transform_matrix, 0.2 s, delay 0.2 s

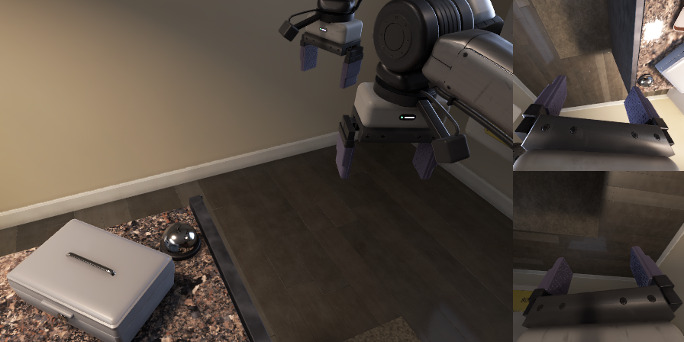R 338 -295 302, 1 1 -100, 29 -96 0, 94. L 447 17 319, 2 -4 -100, 93 -37 3, 94. Camera 769 344 633, -32 -73 -61, -92 40 0
right matrix: 0.957 0.290 0.007 0.338 0.290 -0.957 0.007 -0.295 0.009 -0.005 -1.000 0.302; gripper: 0.094
left matrix: 0.368 0.930 0.015 0.447 0.929 -0.368 -0.036 0.017 -0.028 0.027 -0.999 0.319; gripper: 0.094

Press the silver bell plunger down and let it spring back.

right matrix: 0.957 0.290 0.008 0.338 0.290 -0.957 0.008 -0.295 0.010 -0.005 -1.000 0.258
left matrix: 0.368 0.930 0.015 0.447 0.929 -0.367 -0.036 0.017 -0.028 0.028 -0.999 0.275
